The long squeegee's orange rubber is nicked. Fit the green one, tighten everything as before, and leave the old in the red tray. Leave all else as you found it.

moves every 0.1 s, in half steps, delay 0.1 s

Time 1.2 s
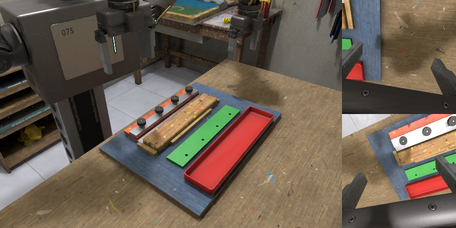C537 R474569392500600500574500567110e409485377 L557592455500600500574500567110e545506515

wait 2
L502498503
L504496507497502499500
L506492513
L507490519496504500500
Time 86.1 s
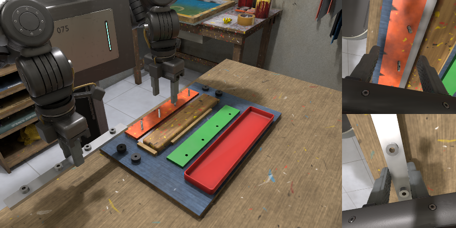C537 R443608353500600500577500437027e387512341 L492609417500600500578500437060e534516457

hold
R500498500
hold
L500500500
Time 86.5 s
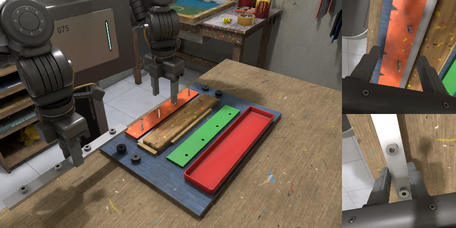C537 R442608353500600500577500437027e387512341 L492609417500600500577500437060e534516457

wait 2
L500504500
L498510501
L498522501
L501536502500502500500
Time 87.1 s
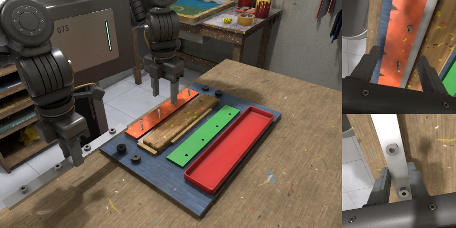C537 R443608353500600500577500437027e387512341 L492610417500600500577500437060e534517457

L501544502e504524481
L500546500
L498536501
L498524501
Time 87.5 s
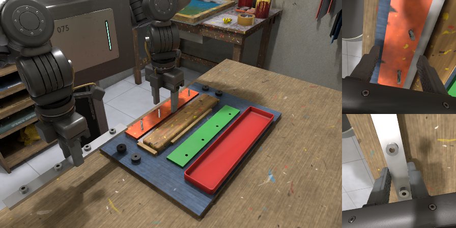C537 R443608353500600500577500437027e387512341 L492619417500600500577500436060e535522453

L500510500
hold
hold
L501500502500500500460
L501500502500500500460
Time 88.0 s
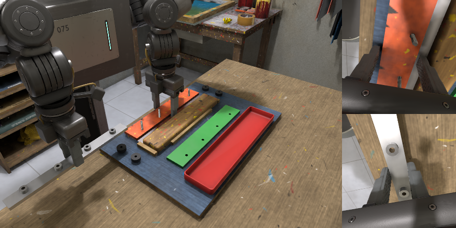C537 R443608353500600500577500437027e387512341 L492622417500600500577500436060e536525451

L498500501500500500460
L498498501500500500460
L500498500500500500490
L500498500500500500490
L500500500500500500490
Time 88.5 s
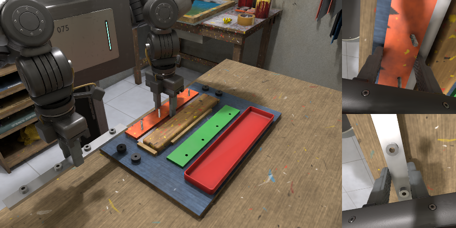C537 R443608353500600500577500437027e387512341 L492622417500600500577500436049e536525451

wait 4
L500496500
L500490500
L500480500
L498468501
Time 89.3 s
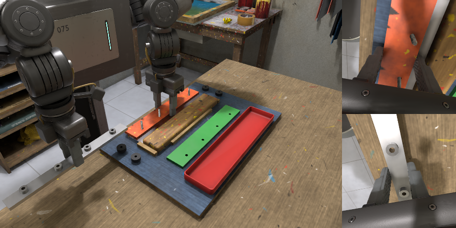C537 R443608353500600500577500437027e387512341 L492621417500600500577500436049e536524452

L498460501
L501456502
L501460502
L502464499
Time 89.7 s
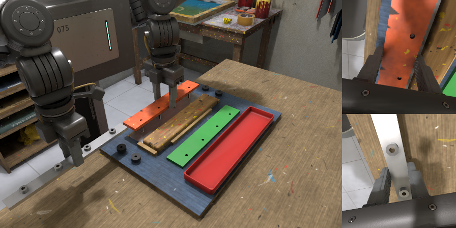C537 R443608353500600500577500437027e387512341 L492613417500600500577500436049e535519455

L507476493
L520486483
L542494466e503500505
L565498449e506506501
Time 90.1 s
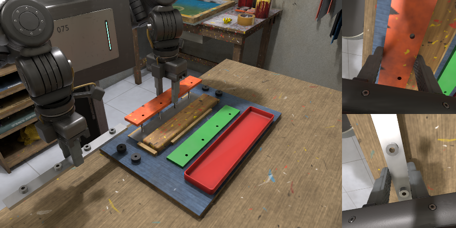C537 R442608353500600500577500437027e387512341 L495609415500600500577500436049e535517458

L579500438e504510495
L586500431e500514486
L590500426e493514478
L590500426e488514470
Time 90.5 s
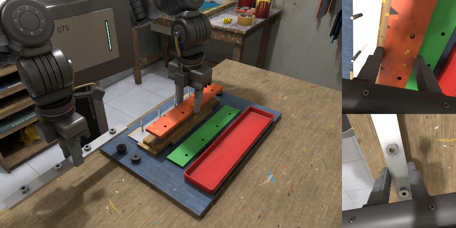C537 R443608353500600500577500437027e387512341 L511609402499600500577501436049e535519457

L588500427e483518463
L587504428e478522455
L581520434e477532449
L572534442e478542447
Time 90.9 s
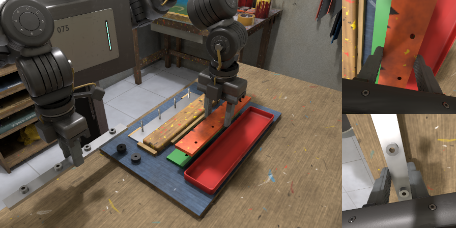C537 R443608353500600500577500437027e387512341 L530609387499600500577501436049e532523449

L551536458e486540459
L528528477e492526477
L511514491
hold
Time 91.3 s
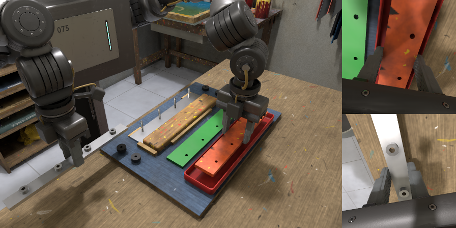C537 R443608353500600500577500437027e387512341 L539616379500600500577500436049e529530440

hold
L500500500
hold
hold
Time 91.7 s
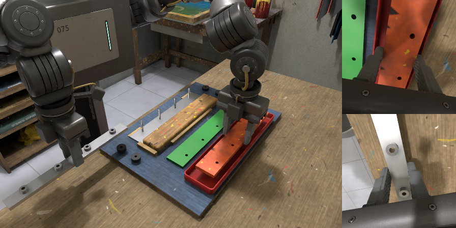C537 R443608353500600500577500437027e387512341 L539616379500600500577500436049e528530440

L498498501
hold
hold
L498498501
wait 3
L499500503
L497502502
L497506502
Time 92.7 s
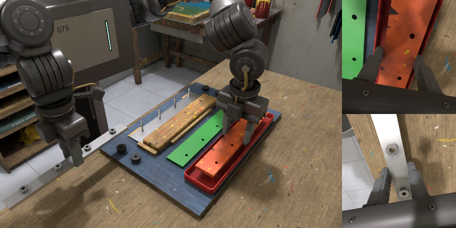C537 R443608353500600500577500437027e387512341 L539617379500600500577500436049e529530440

L497508502
L498510501
L500510500
L501510502
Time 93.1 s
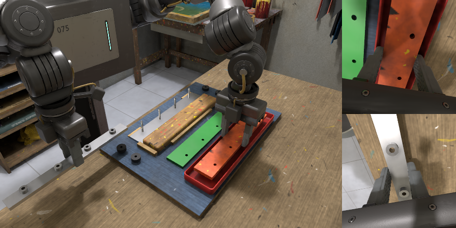C537 R443608353500600500577500437027e387512341 L538619379500600500577500436049e529531440

L501508502
L501508502
L500510500
L498510501
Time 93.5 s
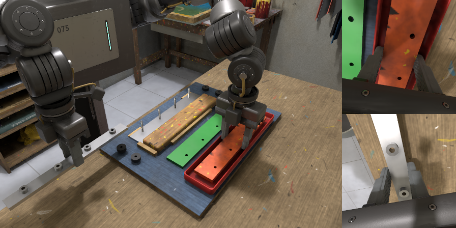C537 R443608353500600500577500437027e387512341 L539621379500600500577500436049e530533440

L498510501
L500506500
L500502500
hold
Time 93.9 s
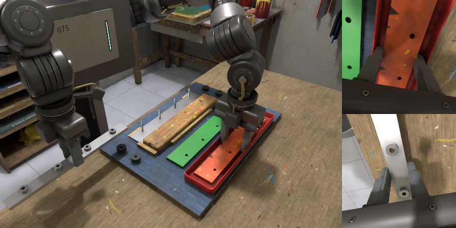C537 R443608353500600500577500437027e387512341 L539623379500600500577500436049e530534440

hold
L500500500500500500510
L500500500500500500504
L500498500
L499494503
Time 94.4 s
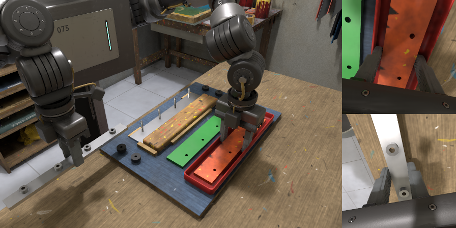C537 R443608353500600500577500437027e387512341 L539623379500600500577500436053e530534439

L499484503
L500472500
L498466501500500500509
L497470502
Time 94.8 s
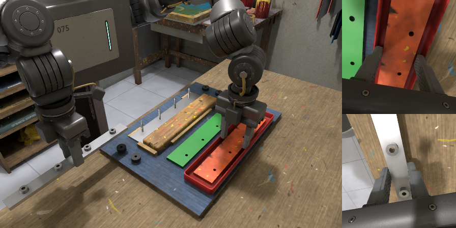C537 R443608353500600500577500437027e387512341 L539619379500600500577500436053e530533440

L488482510
L473492524
L454498539
L438498552500498500500
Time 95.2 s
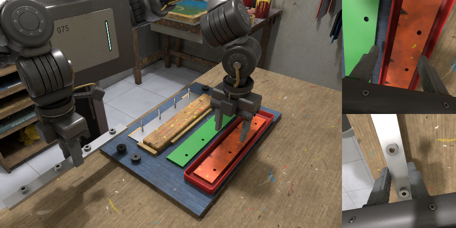C537 R443608353500600500577500437027e387512341 L535616383500600500577500436062e531529443

L436500553e521482536
L451504543e513488525
L470508527
L486506511
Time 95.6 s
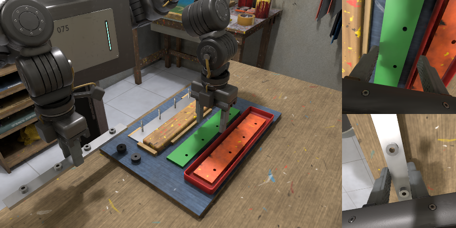C537 R442608353500600500577500437027e387512341 L523616392500600500577499437062e535526450

hold
hold
L500500500
hold
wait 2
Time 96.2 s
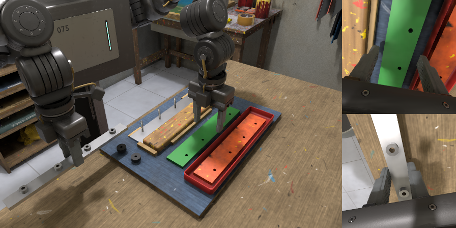C537 R443608353500600500577500437027e387512341 L522617393500600500577500437062e536526450

hold
L501500502
hold
hold
L500500500
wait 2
L500504500
L498510501
L498522501
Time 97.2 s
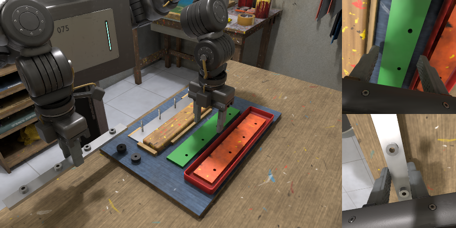C537 R443608353500600500577500437027e387512341 L523617393500600500577500437062e536527450

L498530501
L500528500
L500518500
L498510501
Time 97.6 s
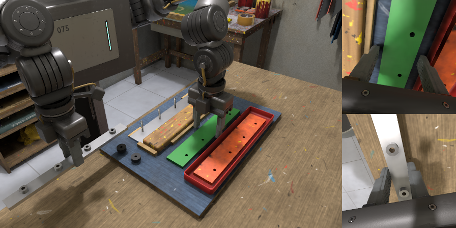C537 R443608353500600500577500437027e387512341 L522623393500600500577500437062e537530449

hold
hold
L502498499500500500460
L500498500500500500460
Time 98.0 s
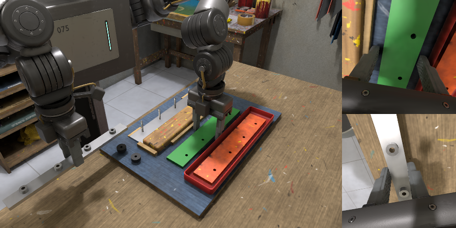C537 R443608353500600500577500437027e387512341 L522624393500600500577500437062e537531449

L500498500500500500460
hold
L501500502500500500460
L501500502500500500490
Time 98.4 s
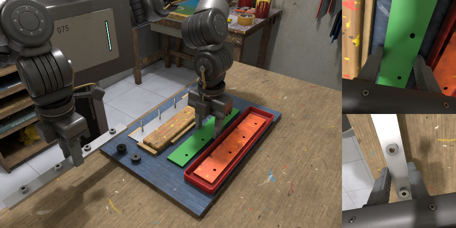C537 R443608353500600500577500437027e387512341 L522624393500600500577500437048e537531449

L500500500500500500490
L500500500500500500490
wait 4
L498494501
L498484501
L500462500
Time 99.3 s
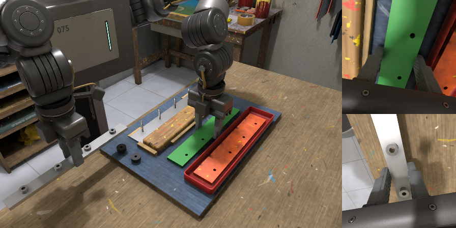C537 R443608353500600500577500437027e387512341 L522623393500600500577500437049e537531449

L501444502
L499436503
L495442503e485460514
L488462510e489468512
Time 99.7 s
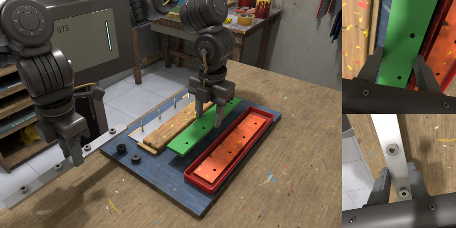C537 R443608353500600500577500437027e387512341 L522612393500600500577500437049e535525451

L475482521
L456494535
L441498549
L426498562
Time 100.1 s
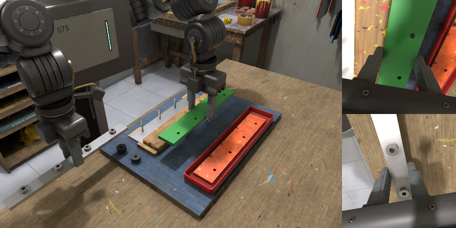C537 R443608353500600500577500437027e387512341 L516609398500600500577500437049e535520454

L417498567e502486518
L419498566e495484510
L426500559e493486504
L444502546
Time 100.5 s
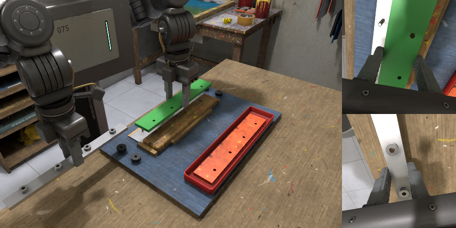C537 R443608353500600500577500437027e387512341 L499609412500600499578499437049e535518458

L461508532
L477512517
L488512508
hold
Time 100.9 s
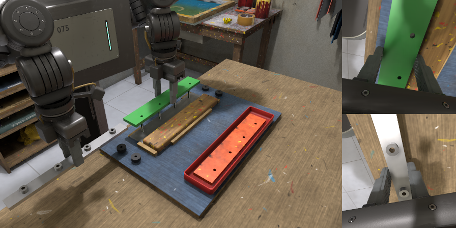C537 R443608353500600500577500437027e387512341 L492611417500600500577500437049e535517457

hold
hold
L500500500
hold
L500504500
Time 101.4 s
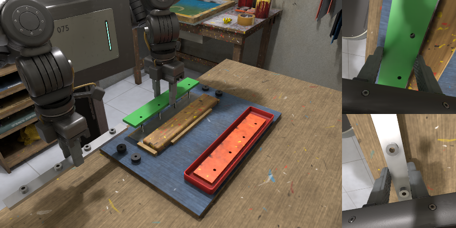C537 R443608353500600500577500437027e387512341 L492611418500600500577500437049e535518456

L500506500
L500510500
L500510500
L500510500
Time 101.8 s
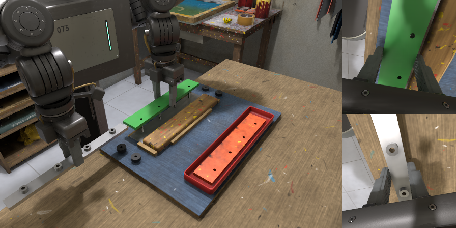C537 R443608353500600500577500437027e387512341 L492613417500600500577500437049e535519456

L500510500
L498510501
L499510503
L501510502
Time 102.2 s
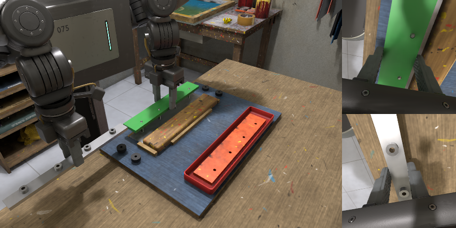C537 R443608353500600500577500437027e387512341 L492615417500600500577500437049e535521454

L500510500
L500510500
L500510500
L500510500
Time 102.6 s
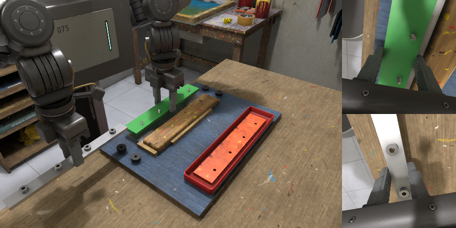C537 R443608353500600500577500437027e387512341 L492618417500600500577500437049e536523453

L498508501
L498510501
L500510500
L500510500
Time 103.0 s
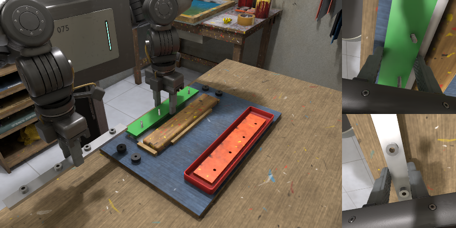C537 R443608353500600500577500437027e387512341 L492620417500600500577500437049e536524452

L500510500
L499508503
hold
hold
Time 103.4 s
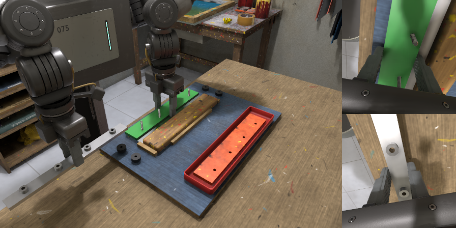C537 R443608353500600500577500437027e387512341 L492622417500600500577500437049e536526451

hold
L500502500500502500511
hold
L500502500500500500500
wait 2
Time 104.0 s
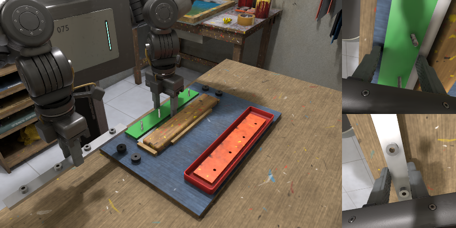C537 R443608353500600500577500437027e387512341 L492622417500600500577500437060e536526451

hold
L500494500
L500486500
L500470500
L499450503e492458524
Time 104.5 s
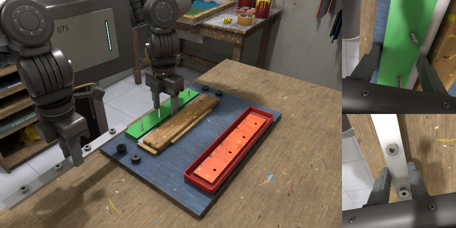C537 R443608353500600500577500437027e387512341 L492621417500600500577500437060e536525452

R503498505 L501442502500500500478
R509498513 L501452502
R523498528 L510472505500492500500
R538498545 L526490514500482500500
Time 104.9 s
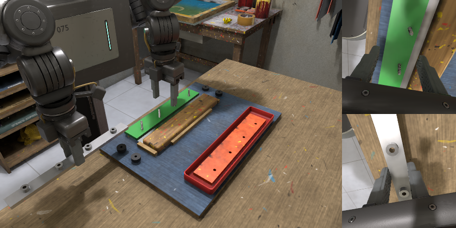C537 R443608354500600500577500437027e388512341 L492611418500600500577500437060e535518457

R553498564 L550498530500472500500
R562498579 L574500545500466500500
R569498586e586492542 L591500553500462500500e550510589
R572498590e587492551 L596500557500460500500e548512597
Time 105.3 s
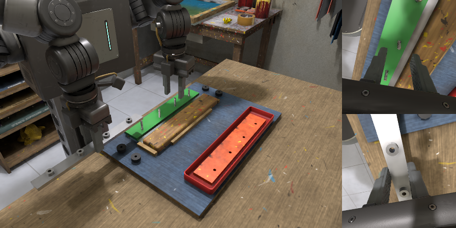C537 R453608366500600500577500437027e401511346 L502610423500600500587500451038e541518466

R572498590e587496554 L597500559500460500500e545516600
R570498588e584500558 L597500559500462500500e539518598
R573498588e582502561 L595506556502462499500
R573500588e578506566 L588518553502462499500
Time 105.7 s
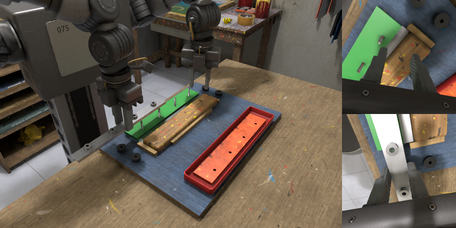C537 R468608385500600500577500437027e419510357 L522610435499600499598500478038e551521487

R570500588e573508570 L570528543501466497500
R569498586e567510571 L545536526499474498500
R563498581e560510571 L523532514500484500500
R556500569e549510566 L508518505
